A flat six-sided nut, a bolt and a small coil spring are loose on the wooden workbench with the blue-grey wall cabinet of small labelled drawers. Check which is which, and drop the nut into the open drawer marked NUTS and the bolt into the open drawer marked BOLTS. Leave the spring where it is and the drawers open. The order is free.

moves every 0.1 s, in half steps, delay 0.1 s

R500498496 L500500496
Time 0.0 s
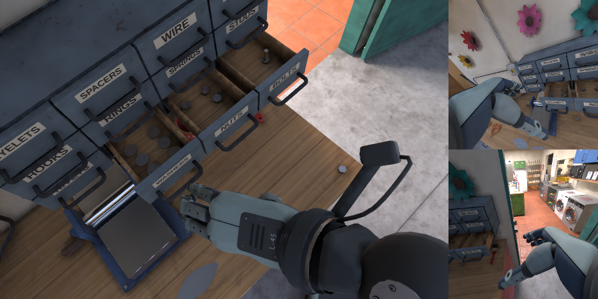C565 R600587370429566473474511596081t513490603i518589604m503590605r489590602e660596311 L491583270483587546597522494080t513510603i518411604m503411605r489410602e569590226

Lm500501500
Li498500500m500516499r500509501
Li496500500m500537488r500536496
Li496500500m501548468r502554473
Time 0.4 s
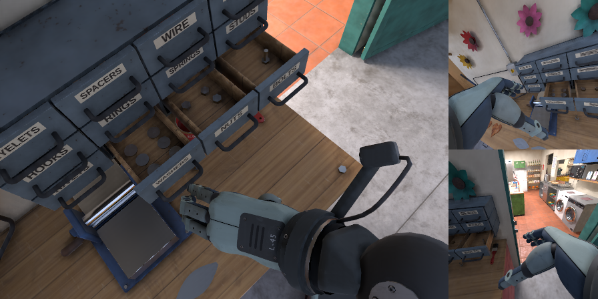C565 R600587370430566473474511596081t513490603i518589604m503590605r489590602e660596311 L491583270483587546597522494080t513510603i517411604m503419605r489415603e569590226

Li497500500m502537463r502545457
Lm502517472r502522461
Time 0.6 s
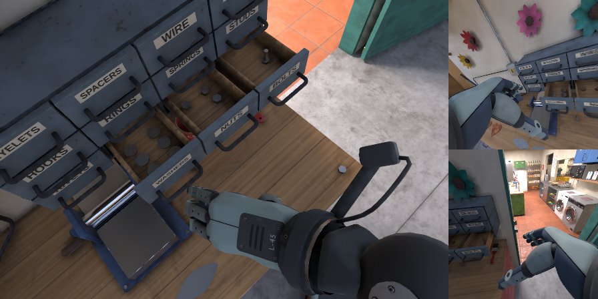C565 R600587370430566473474511596081t513490603i518589604m503590605r489590602e660596311 L491583270483587546597522494065t513510603i514411604m504454586r490456589e569590226

Lm501504487
Lm500501494r500501493
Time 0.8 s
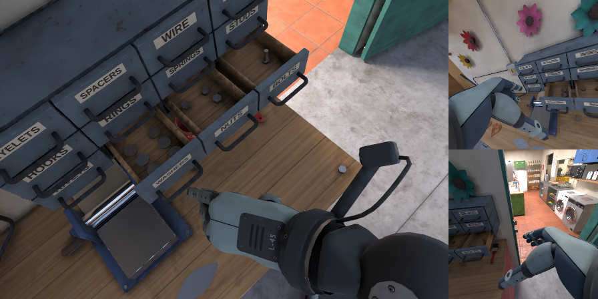C565 R600587370430566473474511596081t513490603i518589604m503590605r489590602e660596311 L491583270483587546597522494060t513510603i513411604m505463568r491467562e569590226

Lm500500496r500500495
L492510503503502499500t500497501i500503501
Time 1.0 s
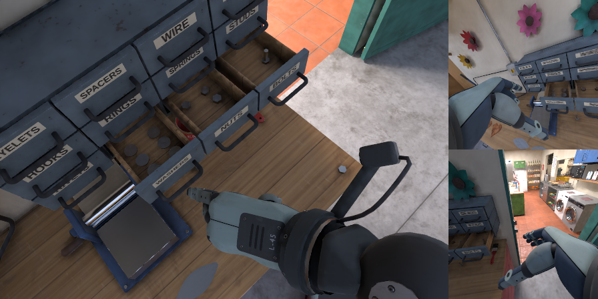C565 R600587370430566473474511596081t513490603i518589604m503590605r489590602e660596311 L491583270483587546597522494060t513511603i513411604m505463565r491467558e569590226

L478528510505502498500t500493501i500507501r500499498
L466552518511506496500t500490501i500510501
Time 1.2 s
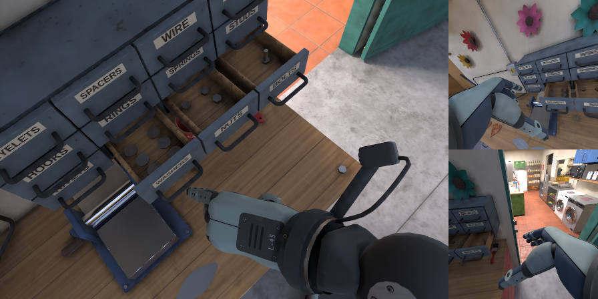C565 R600587370430566473474511596081t513490603i518589604m503590605r489590602e660596311 L490585271484587547597522493059t513509604i513413604m505463563r491467556e569591228

L458570521518512495500t500489500i500510500
L460584517525516493500t500489500i500510500
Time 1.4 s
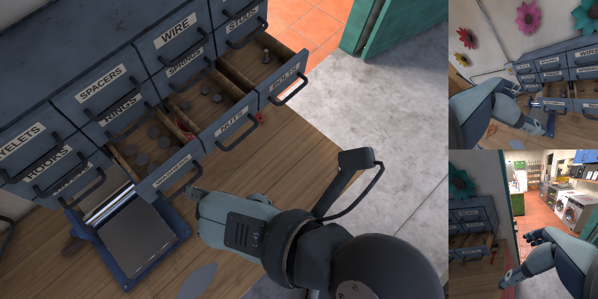C565 R600587370429566473474511596081t513490603i518589604m503590605r489590602e660596311 L486591273487585551597520491048t513502605i513420605m505463563r491466556e569592231

L466594513530518491500t500489500i500510500
L474602508528516491500t500489500i500511500
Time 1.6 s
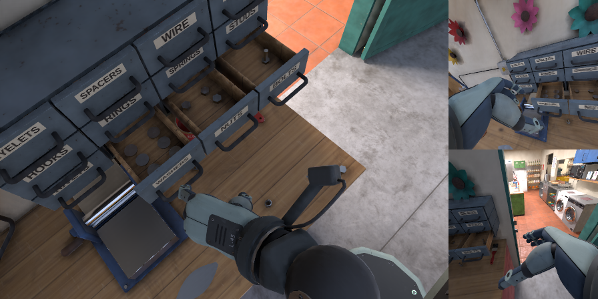C565 R600587371430566473474511596081t513490603i518589604m503590605r489590602e660596311 L482600276492580560597519487039t513496604i513426605m505463563r491466556e569593233

L482608507524514491500t500489500i500511500
L485610509517510492500t500497500i500504500e473514527
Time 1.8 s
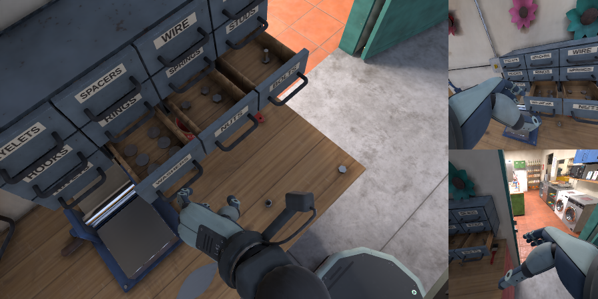C565 R600587370430566473474511596081t513490603i518589604m503590605r489590602e660596311 L480611277499574568597517483029t513490604i513433605m505463563r491466556e567594235

R501500498 L487610510510506491500t501487498i501513498m500500498r500500498e468518532
L488608512505504493500t500501500i500501500m500500499r501500500
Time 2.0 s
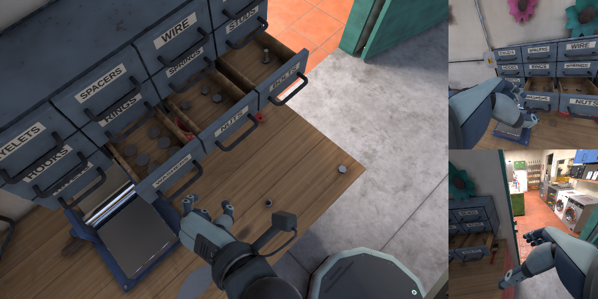C565 R600587370430566473474511596081t513490603i518589604m503590605r489590602e660596311 L478623278503570571597516481023t513486605i513436605m505463563r491466556e564595238

L490608513502502496500t499499500i499502500
L490610513500500496500t499500500i499500500m500500501r500500501
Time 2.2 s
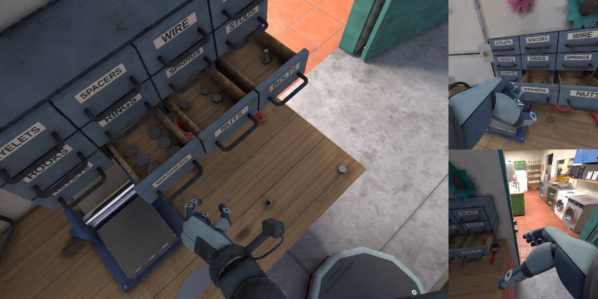C565 R600587370430566473474511596081t513490603i518589604m503590605r489590602e660596311 L477634280505569572597514480017t513482604i514441605m505463561r492466555e561597241

L489608515498500495500t501487498i501513498m500500499r500500499
L485606520498502495500t500499500i500499500m500500501r499500500
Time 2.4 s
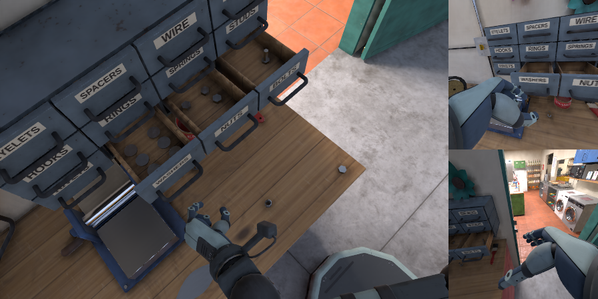C565 R600587370430566473474511596081t513490603i518589604m503590605r489590602e660596311 L476645282506569572597512480018t512483604i513441605m505463562r492466555e557600244

L479606528501504494500t500497500i500501500e442542533
L472598538505506493500t499505501i499493501r500500501e433548532
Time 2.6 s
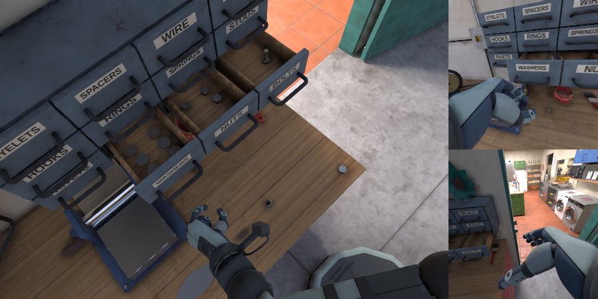C565 R600587370429566473474511596081t513490603i518589604m503590605r489590602e660596311 L474657284509569572597510478011t513478604i513445604m505463562r492466555e551604247

L465592550505506493500
L457580558505504493500
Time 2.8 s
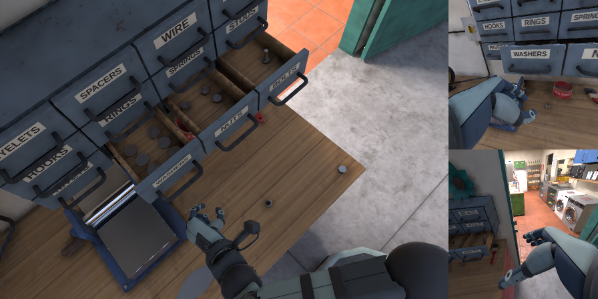C565 R600587370430566473474511596081t513490603i518589604m503590605r489590602e660596311 L471667289512568573597508476014t513480604i513442605m505463563r491466556e544609250

L455574563505504493500
L452572564502502495500t500501500
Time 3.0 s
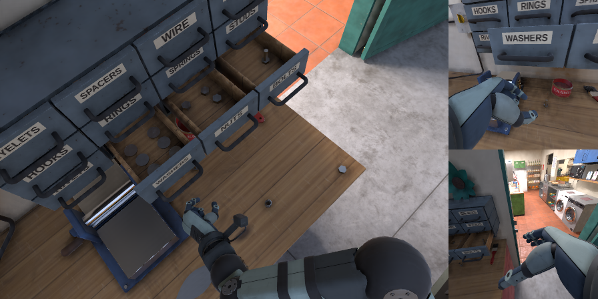C565 R600587370430566473474511596081t513490603i518589604m503590605r489590602e660596311 L466675296515566573597506475017t512481604i513440605m505463563r492466556e537615252

L451570566500502496500
L455564563
